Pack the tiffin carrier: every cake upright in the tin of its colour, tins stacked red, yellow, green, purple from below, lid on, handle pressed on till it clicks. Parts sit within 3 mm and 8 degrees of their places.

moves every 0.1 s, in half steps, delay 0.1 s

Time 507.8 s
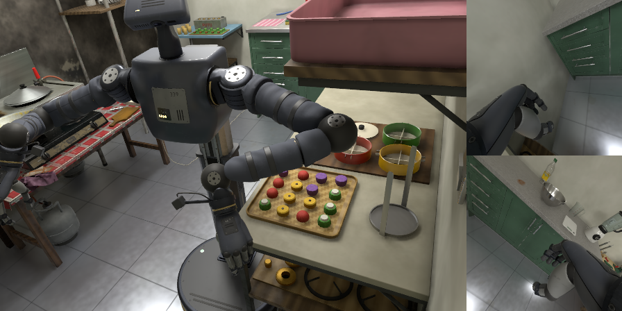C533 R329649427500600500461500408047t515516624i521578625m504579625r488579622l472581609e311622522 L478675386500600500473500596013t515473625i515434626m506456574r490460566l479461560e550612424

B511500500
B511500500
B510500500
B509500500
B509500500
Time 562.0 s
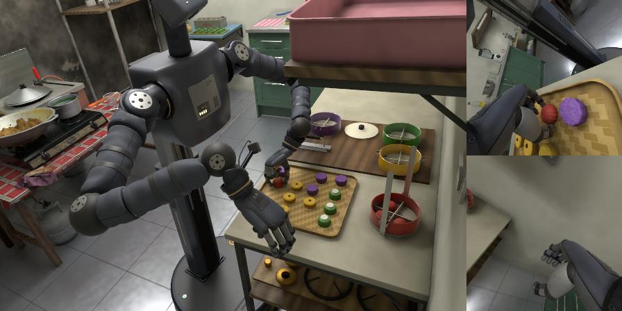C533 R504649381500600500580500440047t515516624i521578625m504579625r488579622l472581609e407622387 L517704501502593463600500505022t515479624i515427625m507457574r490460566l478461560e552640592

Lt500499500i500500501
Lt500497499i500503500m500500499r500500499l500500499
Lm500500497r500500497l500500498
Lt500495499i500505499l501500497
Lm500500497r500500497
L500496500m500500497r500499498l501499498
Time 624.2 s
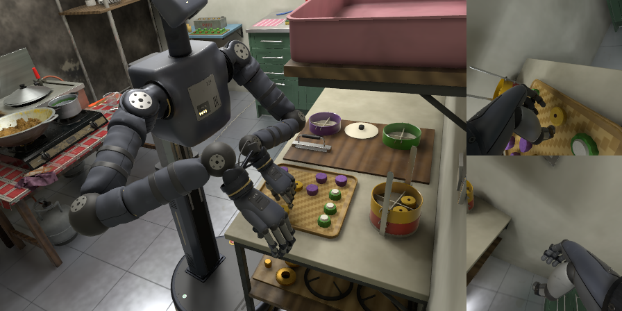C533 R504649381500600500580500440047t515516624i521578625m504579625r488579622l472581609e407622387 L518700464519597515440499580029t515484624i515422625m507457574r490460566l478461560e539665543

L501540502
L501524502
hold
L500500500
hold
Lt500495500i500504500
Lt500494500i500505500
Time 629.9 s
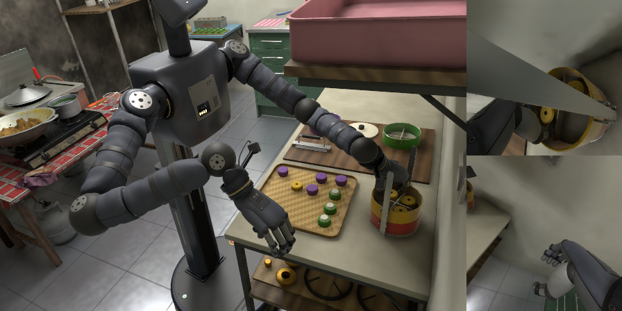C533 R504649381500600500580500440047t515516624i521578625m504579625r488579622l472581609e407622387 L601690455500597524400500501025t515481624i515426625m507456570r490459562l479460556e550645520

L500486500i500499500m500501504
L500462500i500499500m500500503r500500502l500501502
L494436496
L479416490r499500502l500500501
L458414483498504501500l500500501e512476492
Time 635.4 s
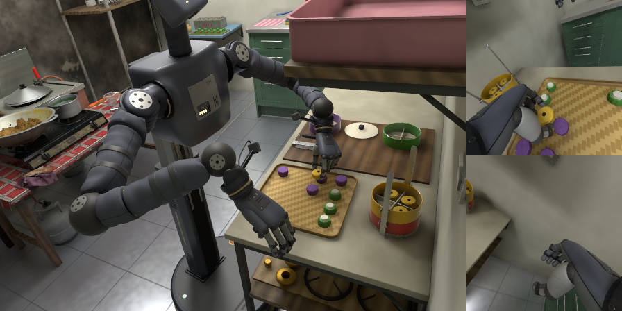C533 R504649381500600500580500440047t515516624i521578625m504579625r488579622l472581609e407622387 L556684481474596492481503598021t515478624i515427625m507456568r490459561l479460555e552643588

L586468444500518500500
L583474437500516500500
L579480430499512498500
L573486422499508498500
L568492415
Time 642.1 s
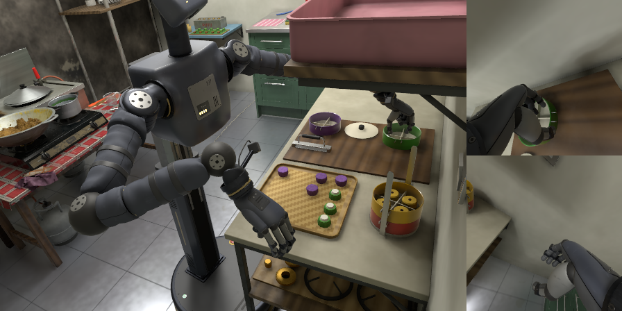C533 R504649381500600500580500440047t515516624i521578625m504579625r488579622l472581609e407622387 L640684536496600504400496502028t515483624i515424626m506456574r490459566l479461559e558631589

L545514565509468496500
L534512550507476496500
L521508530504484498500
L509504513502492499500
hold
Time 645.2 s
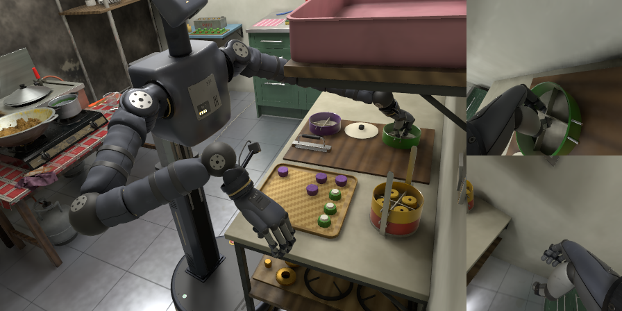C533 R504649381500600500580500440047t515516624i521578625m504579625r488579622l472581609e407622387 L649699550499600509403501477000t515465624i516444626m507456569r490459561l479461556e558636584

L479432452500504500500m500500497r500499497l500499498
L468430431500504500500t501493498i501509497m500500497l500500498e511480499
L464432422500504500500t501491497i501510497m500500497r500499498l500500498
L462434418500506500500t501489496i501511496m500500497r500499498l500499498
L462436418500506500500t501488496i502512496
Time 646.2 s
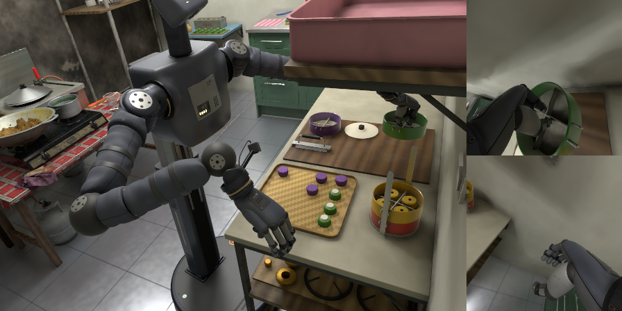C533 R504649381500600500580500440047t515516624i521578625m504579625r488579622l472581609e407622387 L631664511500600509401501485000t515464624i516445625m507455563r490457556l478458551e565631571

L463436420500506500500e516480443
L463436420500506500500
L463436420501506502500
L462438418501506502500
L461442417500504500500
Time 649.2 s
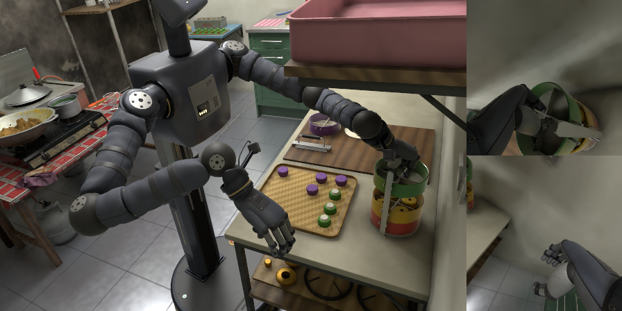C533 R504649381500600500580500440047t515516624i521578625m504579625r488579622l472581609e407622387 L601671443503599510400503496000t515464624i516445625m507455563r490457556l478458551e556631516

L500548500
L498530501
L498520501
L498510501
hold
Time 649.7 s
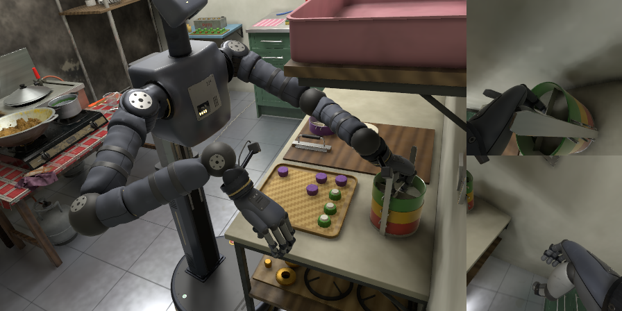C533 R504649381500600500580500440047t515516624i521578625m504579625r488579622l472581609e407622387 L601679443503599510400504496000t515464624i516444625m507455563r490457556l478458551e554635516

Lt503487496
hold
L500502500t503490497i502511496
Lt501497499i501504499
Lt500501500i500499500
Lt500502500i500498500
Lt500503500i499497500
Lt500504500i499496500
Lt500514500i499486499m500502503r500502504l501502503
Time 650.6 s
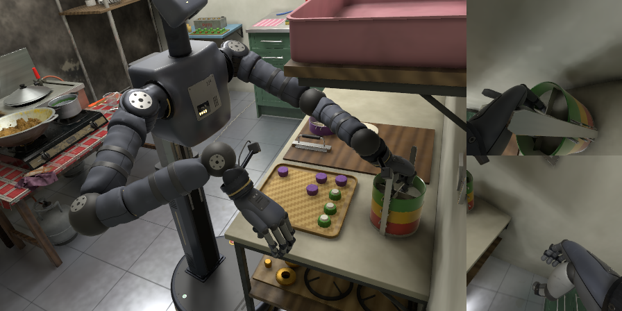C533 R504649381500600500580500440047t515516624i521578625m504579625r488579622l472581609e407622387 L601679443503599510400504496003t515466624i516441626m507455563r490457556l478458551e554635516

Lt500524500i499476499m500501503r500501503l500501503
Lt501526499i500483499m500501507r500502507l500501504
Lt501521499i500492500m499500506r500500504l500501502
Lt500513499m499500506r500500504l500500502
Li500501501m500500504r500500502l501502503
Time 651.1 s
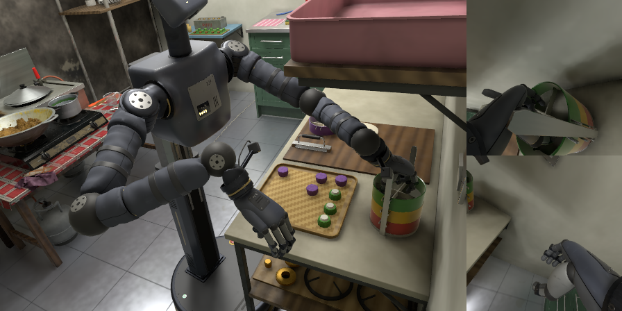C533 R504649381500600500580500440047t515516624i521578625m504579625r488579622l472581609e407622387 L601679443503599510400503496040t516494623i515420625m506457570r490459562l478460555e554635516

Lt500501500m500500503r500500502
Lt500497500i500501500l501501503
Lt500495501r500500501
Lt500493501r500501501
Lt500493501
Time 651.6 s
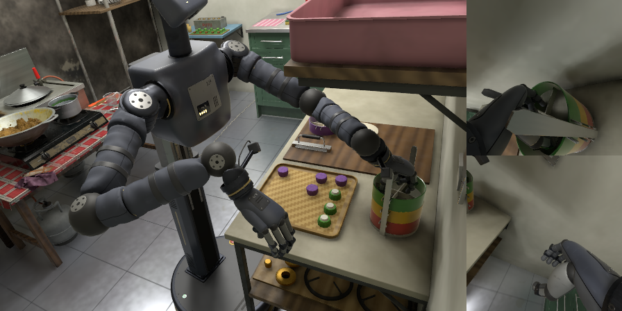C533 R504649381500600500580500440047t515516624i521578625m504579625r488579622l472581609e407622387 L601679443503599510400504496040t515495623i515422625m506457574r490459565l479461559e554635516

Lt500493500r500501501
Lt500493500
Lt500494500
hold
hold
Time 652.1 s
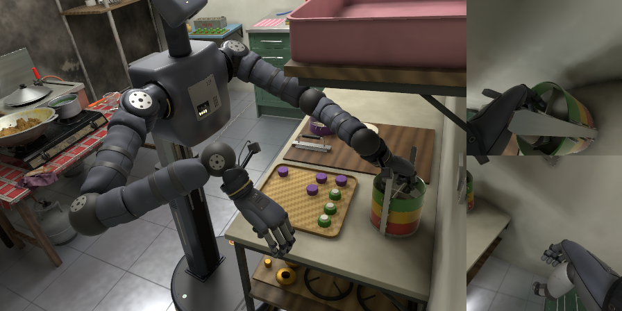C533 R504649381500600500580500440047t515516624i521578625m504579625r488579622l472581609e407622387 L601679443503599510400503496031t515486624i515422625m506457574r490460566l479461559e554635516

L500498500
L501478502
L498452501
L485430501496500500500
L463426502492502502500t500501500
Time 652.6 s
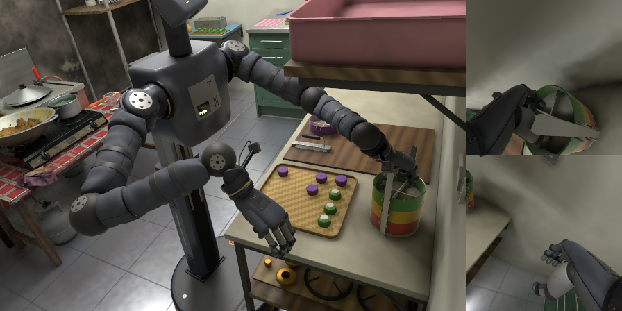C533 R504649381500600500580500440047t515516624i521578625m504579625r488579622l472581609e407622387 L600670443503600509400504496030t515484624i515422625m506457574r490460566l479461559e555632517

L433452509487502502500e512508530
L408482512482502504500
L394502512479504506500
L394512510479504506500
L402536510480504505500
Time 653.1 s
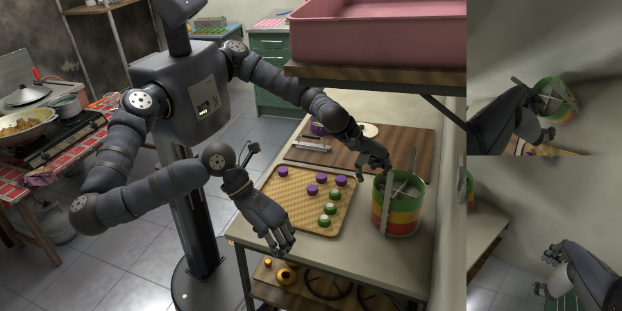C533 R504649381500600500580500440047t515516624i521578625m504579625r488579622l472581609e407622387 L574666445500599490400500499031t515485624i515422625m506457574r490460566l479461559e555641526

L413560509482502504500
L424578509486502503500e472556534
L432586507487502504500e471550532
L438586506487502504500
L441580507488502504500
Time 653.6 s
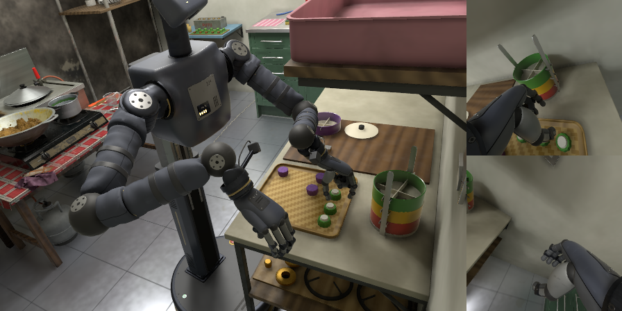C533 R504649381500600500580500440047t515516624i521578625m504579625r488579622l472581609e407622387 L556685446497597477400497501031t515485624i515422625m506457574r490460566l479461559e547656535

L453562505490502503500
L468542503494502501500
L485522501
hold
hold
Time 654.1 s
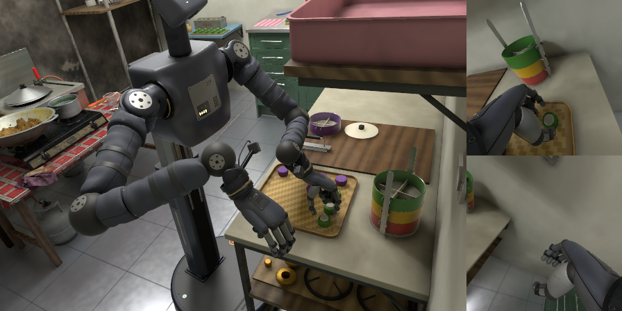C533 R504649381500600500580500440047t515516624i521578625m504579625r488579622l472581609e407622387 L548695447496596473400497502031t515485624i515422625m506457574r490460566l479461559e542662539

hold
hold
hold
L501498502
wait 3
L500520500
L500540500498500501500
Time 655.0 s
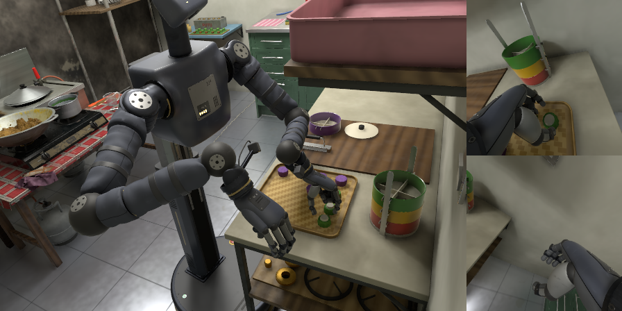C533 R504649381500600500580500440047t515516624i521578625m504579625r488579622l472581609e407622387 L549696447496596473400497502031t515485624i515422625m506457574r490460566l479461559e542662539

L500546500e493508508
L500540500e496504506
L500522500
hold
hold
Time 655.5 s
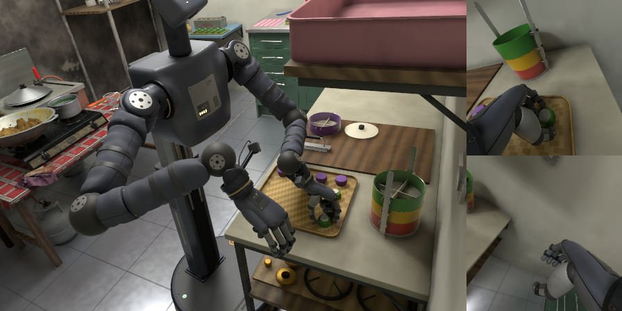C533 R504649381500600500580500440047t515516624i521578625m504579625r488579622l472581609e407622387 L549704447496596472400496502031t515485624i515422625m506457574r490460566l479461559e541663540

Lt500496500i500504500
Lt500495500i500505500
Li500505500
Lt500496500i500505500
Lt500497500i500505500
Lt500497500i500505500
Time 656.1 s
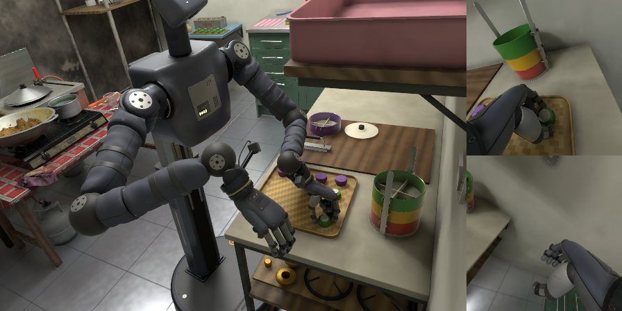C533 R504649381500600500580500440047t515516624i521578625m504579625r488579622l472581609e407622387 L549704447496596472400496502021t515479624i515429626m506457574r490460566l479461559e541663540

Lt500501500i500501500
Lt500497500i500504499m500500499r500500499l500500499
Lm500500497r500500497l500500498
Lt500495499i500504499l500500497
L500496500m500500497r500500497
L500476500m500500497r500499498l501499498
L503452501t501496500r500499498
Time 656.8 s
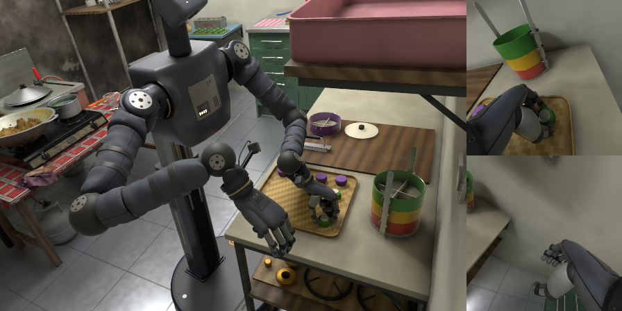C533 R504649381500600500580500440047t515516624i521578625m504579625r488579622l472581609e407622387 L549703447496596472400496502020t515479624i515430625m506457571r490460563l479461557e541663540

L513432503i501504500l500499499
L524420504
L546416508e537464498
L568418511t500495499i500505499e545458505
L578420513e544456507
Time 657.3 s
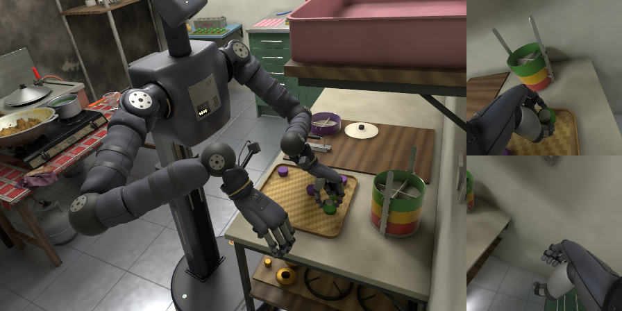C533 R504649381500600500580500440047t515516624i521578625m504579625r488579622l472581609e407622387 L556683448496596472400496502019t515478624i516430626m506457569r490459561l478460555e549655540

L578422513500498500500
L580424514
L585430514
L589438514
L594448509500498500500
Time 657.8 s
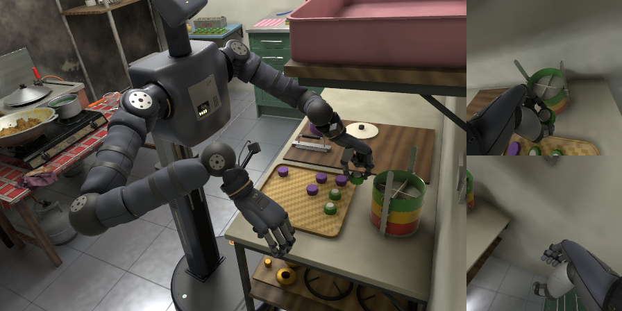C533 R504649381500600500580500440047t515516624i521578625m504579625r488579622l472581609e407622387 L581662452496596472400496501018t515477624i515431625m506457569r490459561l478460555e558644542

L593468485e521460483
L585492456e511464459
L558518429
L534536416
L518536429
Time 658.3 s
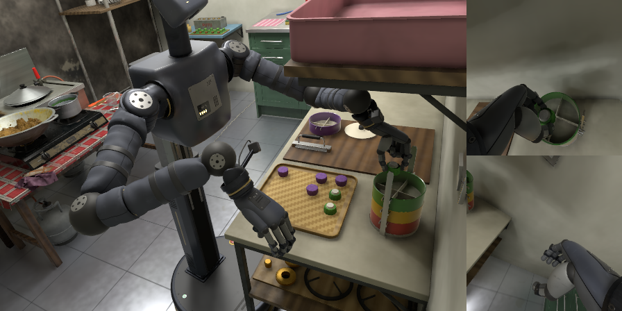C533 R504649381500600500580500440047t515516624i521578625m504579625r488579622l472581609e407622387 L599661442495596473400495501018t515477624i515431625m506457569r490459561l478460555e559637530

L512526452
L505514475
hold
hold
L498500501
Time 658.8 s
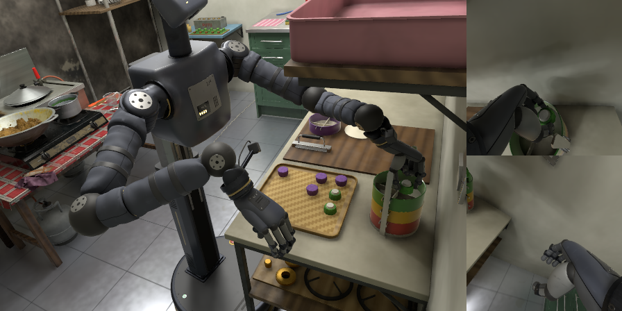C533 R504649381500600500580500440047t515516624i521578625m504579625r488579622l472581609e407622387 L602665433496596472400496501018t515477624i515431625m506457569r490459561l478460555e557636523

hold
hold
L500520500
L500540500
L498552501
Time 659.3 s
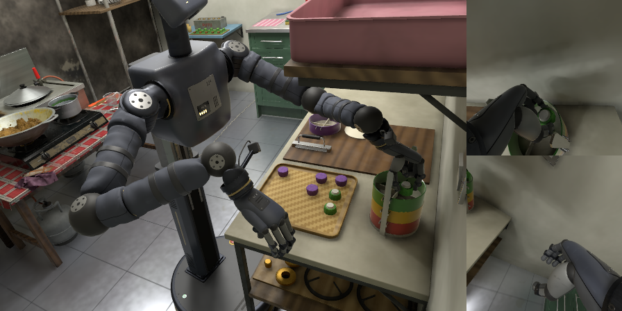C533 R504649381500600500580500440047t515516624i521578625m504579625r488579622l472581609e407622387 L601671433496596472400496501018t515477624i515431625m506457569r490459561l478460555e556638524

L500550500
L498542501
L500526500
L500512500
hold
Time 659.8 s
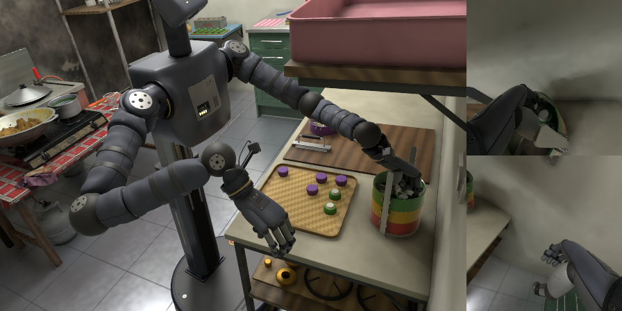C533 R504649381500600500580500440047t515516624i521578625m504579625r488579622l472581609e407622387 L601679433496596472400496501018t515477624i515431625m506457569r490459561l478460555e554641524

hold
hold
hold
L498502501
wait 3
Lt499498500i500502500
L500502500t500501500i500500501
Lt500502500i500498500
Lt500503500i500498500
Li500498499
Lt500502500
Li500498500
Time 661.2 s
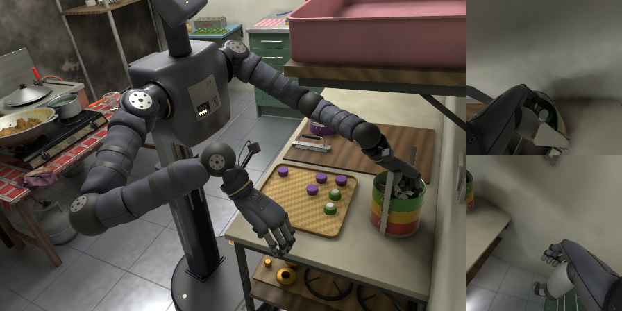C533 R504649381500600500580500440047t515516624i521578625m504579625r488579622l472581609e407622387 L601679433496596472400496501021t515479624i515429625m506457569r490459561l478460555e554641524

Lt500502500i500498500
L501488502i500497500
L501466502e511482504
L499440507i500498500m500500501r500500501l500500501
L495422518t500499500m500500503r500500502l500500502
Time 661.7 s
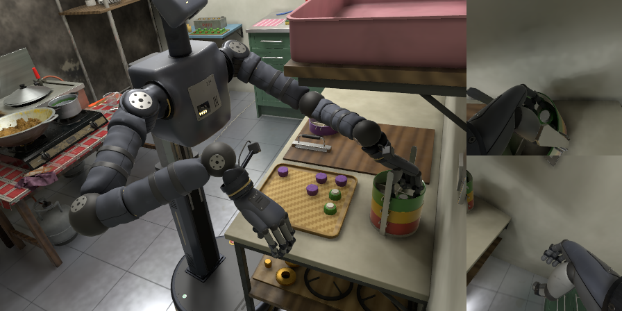C533 R504649381500600500580500440047t515516624i521578625m504579625r488579622l472581609e407622387 L601674433496596472400496501024t515481624i515426625m506457569r490459561l478460555e556638525

L487432542m500500504l501501503
L476466574502502499500t499500500m500500504r500500502
L458494587508504498500r500500502l500500502
L437504580516510497500r500500502l500500501e510516564
L421506557524514495500l500500501e507504537
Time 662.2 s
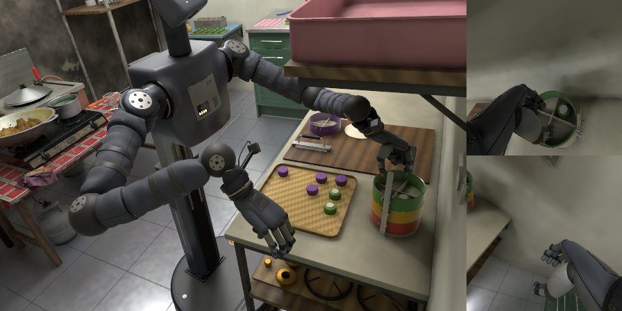C533 R504649381500600500580500440047t515516624i521578625m504579625r488579622l472581609e407622387 L594663449497597476400498502024t515480624i515426625m506457573r490459564l479461559e560641540

L414508534530518494500m500500501r500501501
L415520517533518495500
L419544513533518495500
L427568514529516495500
L436582514524514495500
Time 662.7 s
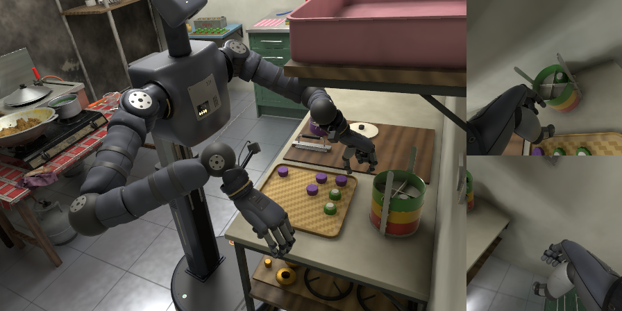C533 R504649381500600500580500440047t515516624i521578625m504579625r488579622l472581609e407622387 L571672458502600505402501519024t515480624i515426625m506457574r490460566l479461559e558644539

L441590511522512496500e478528491
L445590511521512497500
L453576508518510496500
L465556506513508498500
L479532503506504499500
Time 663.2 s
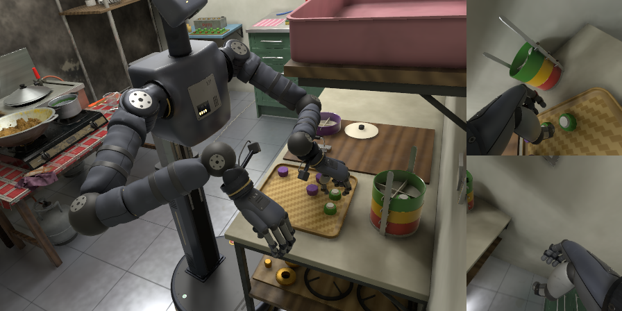C533 R504649381500600500580500440047t515516624i521578625m504579625r488579622l472581609e407622387 L558693461507597522404500529024t515480624i515426625m506457574r490460566l479461559e552651536

L493514504
hold
hold
hold
hold
hold
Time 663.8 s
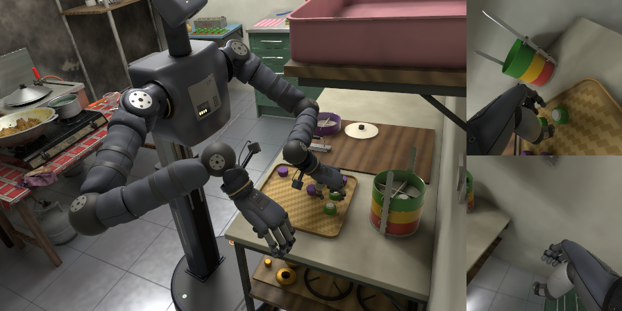C533 R504649381500600500580500440047t515516624i521578625m504579625r488579622l472581609e407622387 L557695462507597523404500529024t515480624i515426625m506457574r490460566l479461559e551652536

L500498500
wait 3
L500518500503502501500t500504500i499496500
L502536499
L499542498i500497500
L499538498
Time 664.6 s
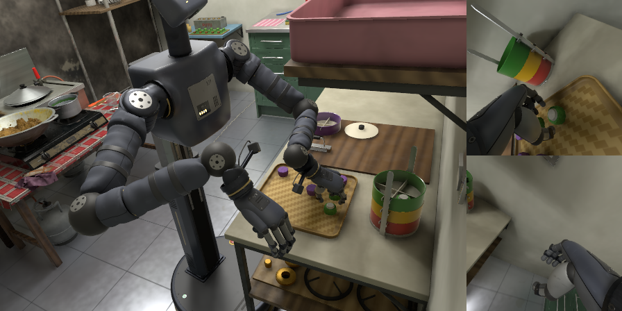C533 R504649381500600500580500440047t515516624i521578625m504579625r488579622l472581609e407622387 L557701462507597524405499530029t515484624i515422625m506457574r490460566l479461559e550653536

L500522500
L500506500
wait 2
Lt501495500i500504500
Li500505500
Lt501495500
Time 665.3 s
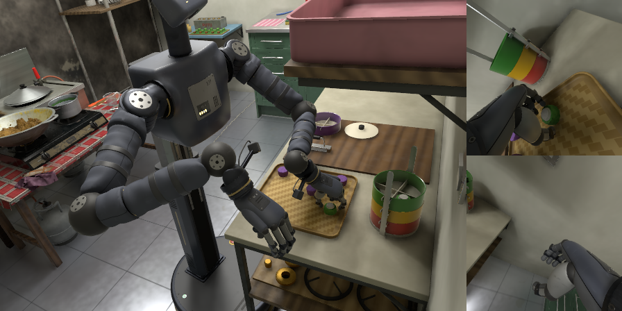C533 R504649381500600500580500440047t515516624i521578625m504579625r488579622l472581609e407622387 L557703461507597524405500530027t515482624i515424625m506457574r490460566l479461559e549654537

Lt500496500i500504500
Li500504500
Lt500497500i500504500
Lt500497500i500504500
Lt500499500i500502500
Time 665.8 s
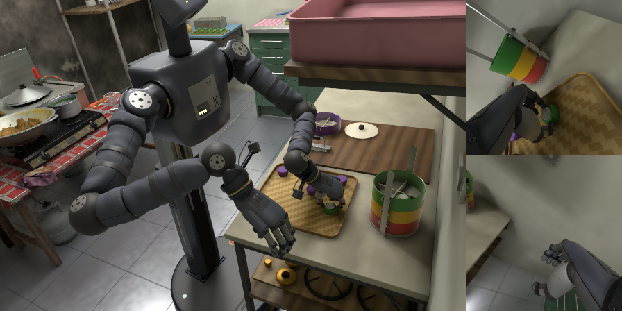C533 R504649381500600500580500440047t515516624i521578625m504579625r488579622l472581609e407622387 L557703461507597524405500530019t515478624i515429626m506457574r490460566l479461559e549654537

Lt500497499i500503499m500500497r500499498l500500498
Lt500496499i500505499r500500497
L500498500m500500497l500500497
L500478500t500496500m500500497r500500497e510488497
L500454500l500499498e516482497
L508434498500498500500m500500498r500499498e518478491
L518424496500494500500e518474487
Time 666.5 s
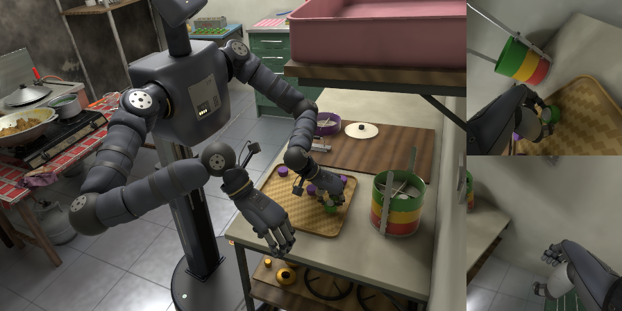C533 R504649381500600500580500440047t515516624i521578625m504579625r488579622l472581609e407622387 L557695461507597524404500530018t515477624i515431625m506457569r490460561l478460555e551651536

L537418489500488500500e520464477
L552416483500482500500
L562416481500480500500
L564418480500478500500e518448464
L566420481500478500500e524432463
